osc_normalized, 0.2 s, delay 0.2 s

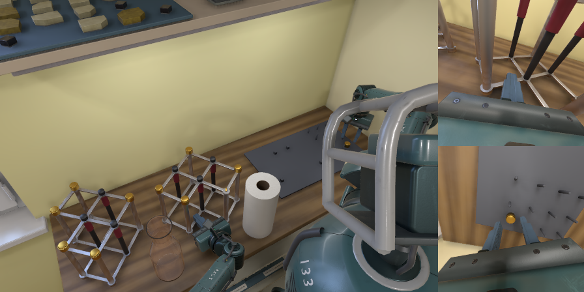R 163 -768 63, 0 1 -100, 100 -6 0, 39. L 494 -144 26, 88 -39 -29, -40 -92 1, 0. Base. Camera 123 308 906, 38 -62 -69, -85 -52 -1

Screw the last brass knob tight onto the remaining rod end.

[-0.002, -0.010, -0.091, -0.019, 0.002, 0.000, 0.29, 0.000, 0.000, 0.000, 0.000, 0.000, 0.000, 1.00, 0.000, 0.000, 0.000]
